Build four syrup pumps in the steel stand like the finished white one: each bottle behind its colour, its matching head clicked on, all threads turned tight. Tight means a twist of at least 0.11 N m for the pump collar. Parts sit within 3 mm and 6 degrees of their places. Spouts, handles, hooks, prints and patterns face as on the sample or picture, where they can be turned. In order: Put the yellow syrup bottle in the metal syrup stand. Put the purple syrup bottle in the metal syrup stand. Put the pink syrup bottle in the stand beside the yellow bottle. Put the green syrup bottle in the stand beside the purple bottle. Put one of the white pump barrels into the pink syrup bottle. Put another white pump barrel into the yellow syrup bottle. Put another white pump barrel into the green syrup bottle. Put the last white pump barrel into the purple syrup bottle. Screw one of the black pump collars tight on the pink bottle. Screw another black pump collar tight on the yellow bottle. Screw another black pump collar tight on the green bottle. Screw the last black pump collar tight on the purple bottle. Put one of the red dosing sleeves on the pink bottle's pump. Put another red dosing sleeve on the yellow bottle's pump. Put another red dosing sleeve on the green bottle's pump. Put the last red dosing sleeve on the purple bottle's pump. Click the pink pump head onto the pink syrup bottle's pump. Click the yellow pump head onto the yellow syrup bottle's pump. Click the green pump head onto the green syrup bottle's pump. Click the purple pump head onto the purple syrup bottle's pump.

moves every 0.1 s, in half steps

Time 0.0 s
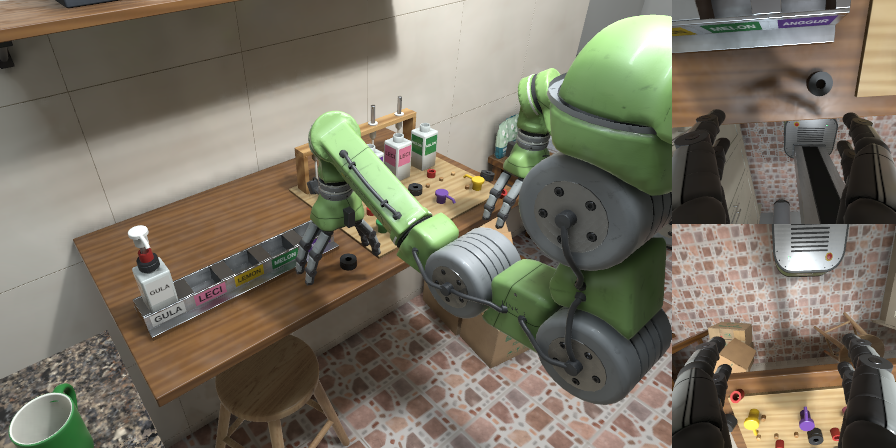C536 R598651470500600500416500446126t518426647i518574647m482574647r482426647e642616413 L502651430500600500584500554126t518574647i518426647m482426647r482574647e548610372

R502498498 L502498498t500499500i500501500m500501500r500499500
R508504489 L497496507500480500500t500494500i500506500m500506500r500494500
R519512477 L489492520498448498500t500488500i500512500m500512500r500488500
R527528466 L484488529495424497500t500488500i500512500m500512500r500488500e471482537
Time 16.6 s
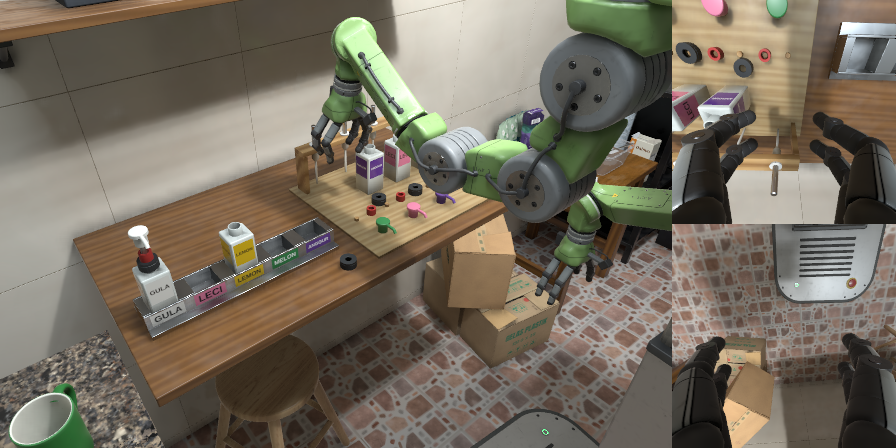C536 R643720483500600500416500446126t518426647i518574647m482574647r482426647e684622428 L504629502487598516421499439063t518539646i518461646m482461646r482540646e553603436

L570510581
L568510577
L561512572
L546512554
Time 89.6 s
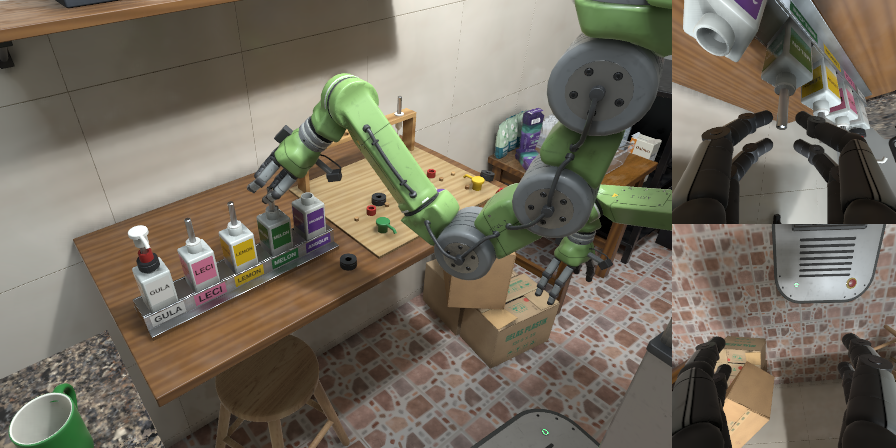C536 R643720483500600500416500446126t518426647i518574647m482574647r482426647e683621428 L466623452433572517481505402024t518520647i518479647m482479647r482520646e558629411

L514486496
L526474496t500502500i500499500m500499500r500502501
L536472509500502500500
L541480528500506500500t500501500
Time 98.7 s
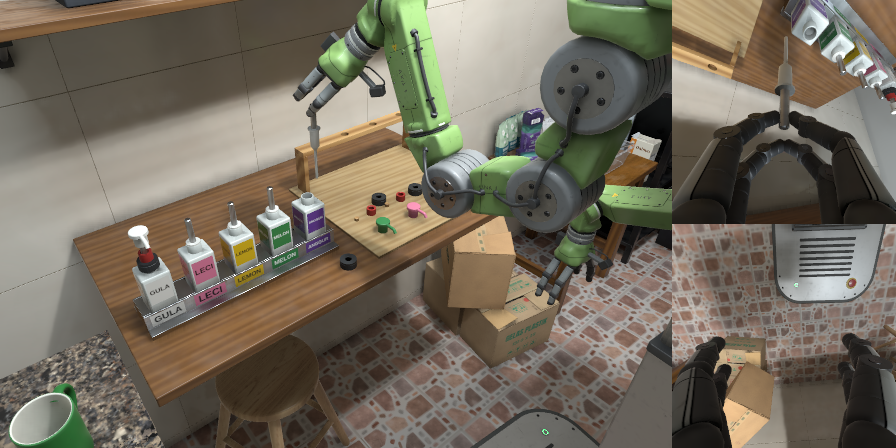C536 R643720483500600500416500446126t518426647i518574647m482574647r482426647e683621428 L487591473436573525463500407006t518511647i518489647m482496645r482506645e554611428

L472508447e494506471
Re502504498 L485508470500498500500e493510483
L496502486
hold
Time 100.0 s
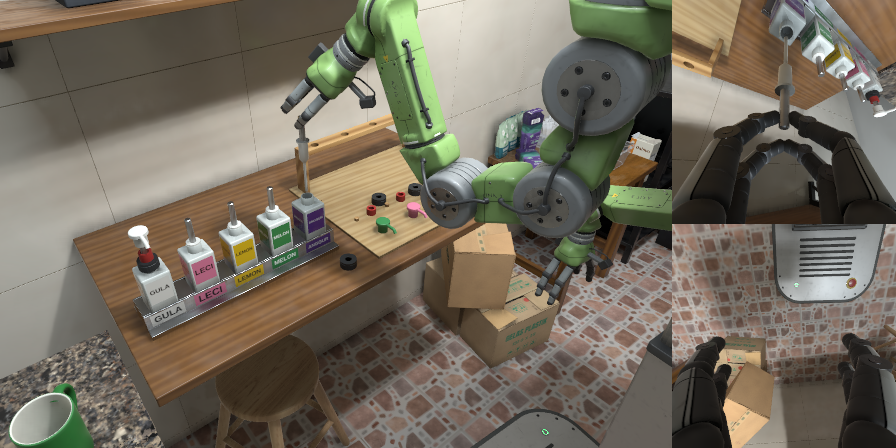C536 R643720483500600500416500446126t518426647i518574647m482574647r482426647e683622428 L483592465436573523466500406006t518511647i518489647m482496645r482506645e553612424

L503510495502500502500
L503522495
L502534498
L502540500
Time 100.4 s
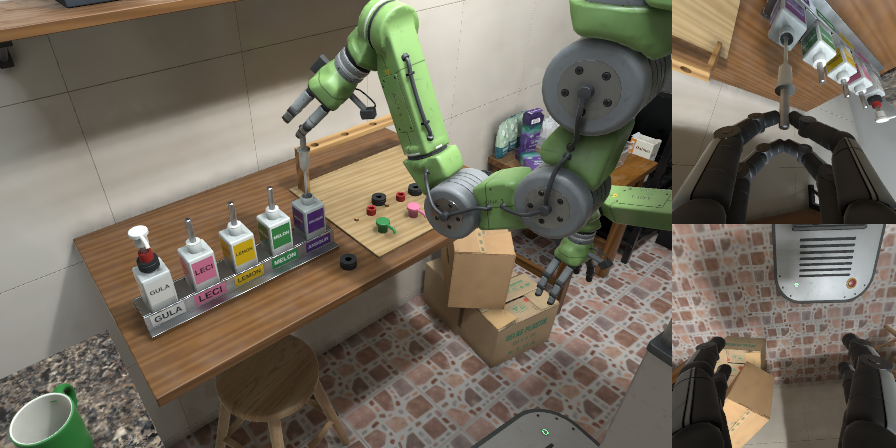C536 R643720483500600500416500446126t518426647i518574647m482574647r482426647e683622428 L484598465435572524466501406006t518511647i518489647m482496645r482506645e555616423

L502544500
L502550498
L502558498
L502560498
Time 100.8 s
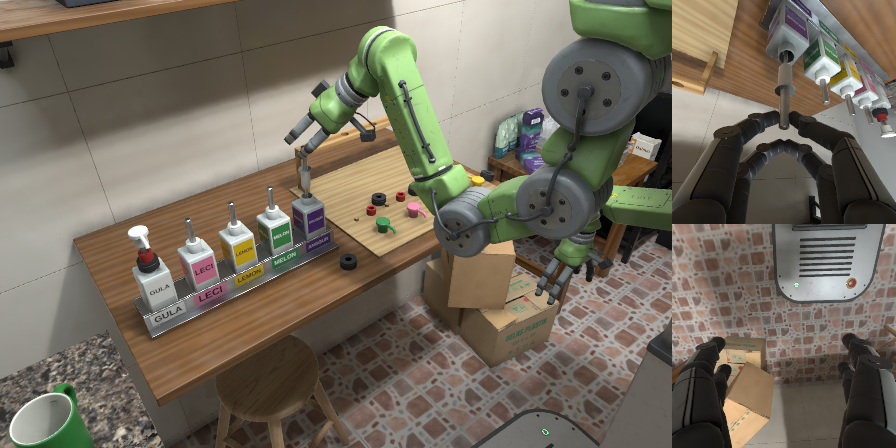C536 R643720483500600500416500446126t518426647i518574647m482574647r482426647e683622428 L483610465435572524466501406006t518511647i518489647m482496645r482506645e559623419

L504560497
L504554497
L502546498
L502534498
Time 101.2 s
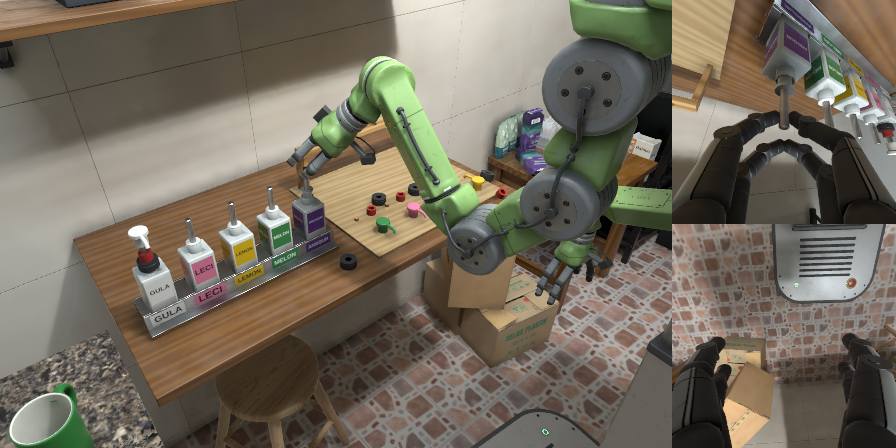C536 R643720483500600500416500446126t518426647i518574647m482574647r482426647e683622428 L484620465435572524466501406006t518511647i518489647m482496645r482506645e564629414

L502522498
L502510500
Lt500487494i500519491m500515492r500485492
Lt500496499i500507498m500505498r500495498
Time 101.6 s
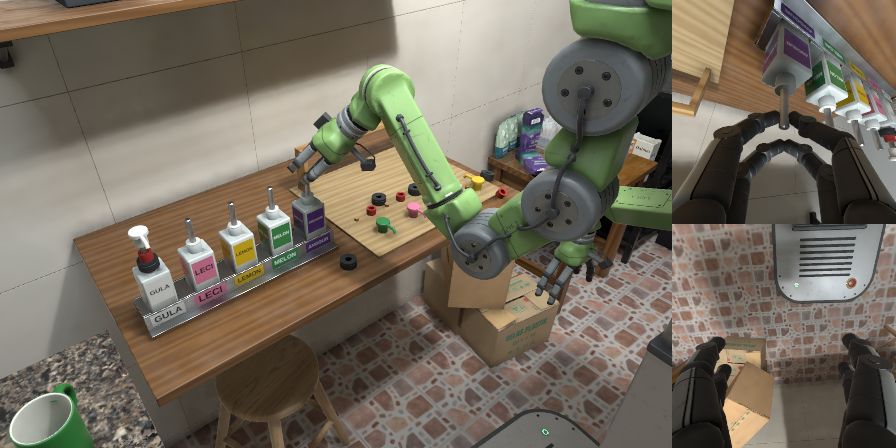C536 R643720483500600500416500446126t518426647i518574647m482574647r482426647e683622428 L484623465435572524466501406006t518511647i518489647m482495645r482506645e566630413

Lt500501500i500499500m500499500r500501500
Lt500501500i500499500m500499500r500501500
Lt500502500i500498500m500499500r500502500
Li500498500m500498500r500502500
Lt500505499i500495499m500493500r500507500
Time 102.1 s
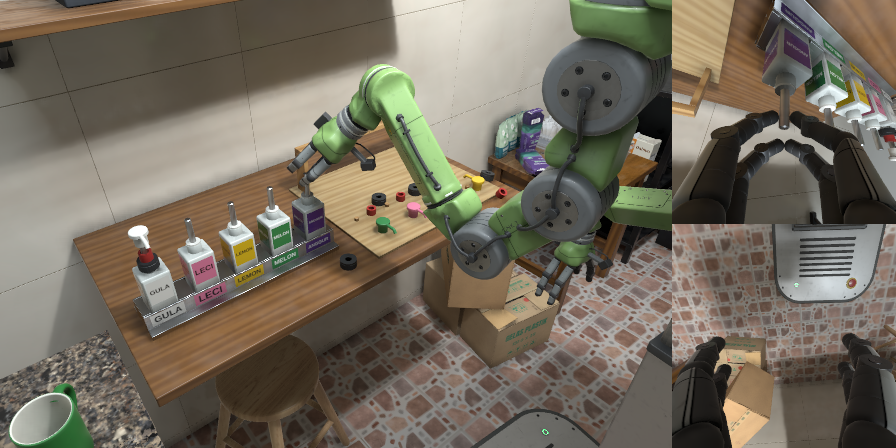C536 R643720483500600500416500446126t518426647i518574647m482574647r482426647e683622428 L484623465435572524466501406012t518514647i518486648m482493646r482509646e566630413

Lt500508499i500493499m500488500r500511500
Lt500506499m500489500
Lt500503500m500492501r500507501
hold
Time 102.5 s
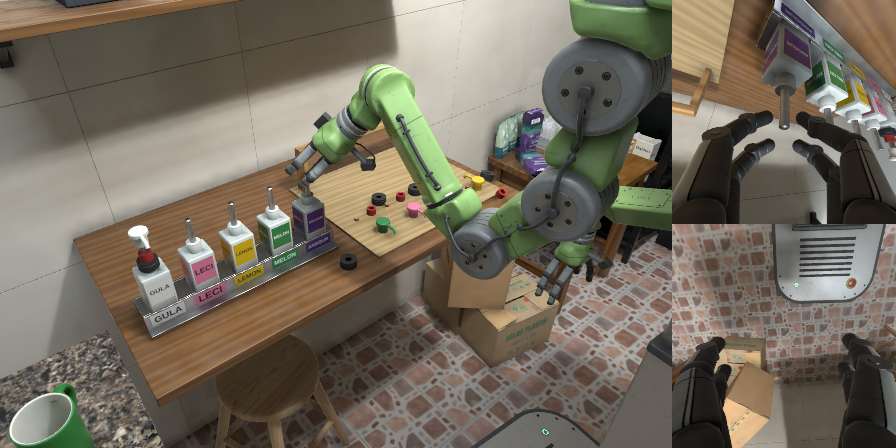C536 R643720483500600500416500446126t518426647i518574647m482574647r482426647e683622428 L484623465435572524466501406025t518520646i518479647m482481647r482519646e566630413

hold
Lm500499500r500501500
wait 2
L502478498
L501458496t500503500i500498500m500497500r500503500
L499448490499498496500t500505500i500496500m500495500r500505500
